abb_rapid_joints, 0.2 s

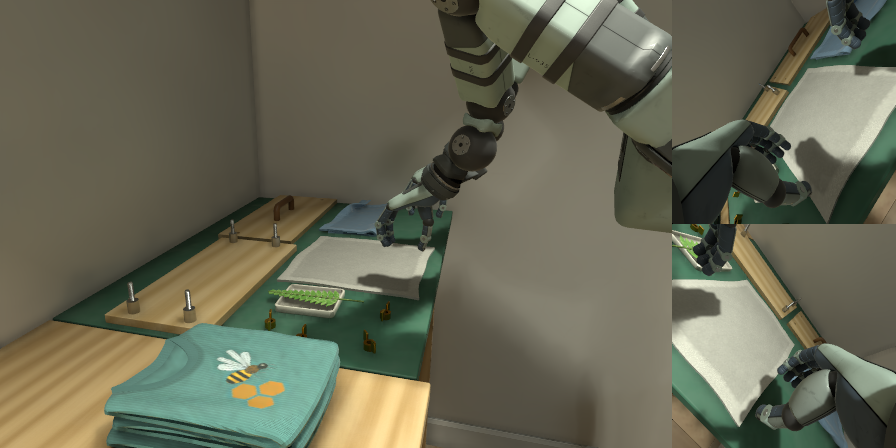R joints 146 -10 13 129 1 24 2, 456 -90 93, 5 -1 -100, 97 25 4, 43, tips 13 11 104, 17 67 105, 3 67 105, -10 68 102. L joints 127 12 51 132 60 27 24, 431 90 88, 4 -1 -100, -100 -1 -4, 44, tips 12 -11 104, 18 -67 105, 3 -68 105, -10 -68 102. Torso joints 684. Base. Camera 160 842 378, 45 -84 -31, -88 -48 -1
T_ROB_R: MoveAbsJ [145.7,-10.2,13.1,129.3,1.4,24.4,2.3], vmax, fine, tool0;
T_ROB_R: g_MoveTo 43.5;
T_ROB_R: Set_thumb [12.8,11.2,104.5];
T_ROB_R: Set_index [17.5,67.1,105.1];
T_ROB_R: Set_middle [3.5,67.4,105.1];
T_ROB_R: Set_ring [-10.4,67.6,102.1];
T_ROB_L: MoveAbsJ [126.9,11.9,51.2,131.9,60.3,26.9,23.9], vmax, fine, tool0;
T_ROB_L: g_MoveTo 43.7;
T_ROB_L: Set_thumb [12.2,-11.2,104.2];
T_ROB_L: Set_index [18.0,-67.3,105.4];
T_ROB_L: Set_middle [2.9,-67.8,105.2];
T_ROB_L: Set_ring [-10.5,-68.0,102.0];
Set_torso [684.4];
Set_base [0.0,0.0,0.0];

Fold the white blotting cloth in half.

T_ROB_R: MoveAbsJ [144.4,-9.2,12.1,128.0,0.6,23.9,0.9], vmax, fine, tool0;
T_ROB_R: g_MoveTo 43.6;
T_ROB_R: Set_thumb [12.8,11.5,104.5];
T_ROB_R: Set_index [17.4,66.6,105.1];
T_ROB_R: Set_middle [3.5,66.7,105.1];
T_ROB_R: Set_ring [-10.4,67.5,102.1];
T_ROB_L: MoveAbsJ [126.2,11.4,51.2,130.0,59.8,26.1,22.6], vmax, fine, tool0;
T_ROB_L: g_MoveTo 44.1;
T_ROB_L: Set_thumb [12.3,-11.0,104.2];
T_ROB_L: Set_index [18.0,-67.1,105.4];
T_ROB_L: Set_middle [3.0,-67.3,105.2];
T_ROB_L: Set_ring [-10.4,-67.6,102.0];
Set_base [-13.0,6.4,1.9];
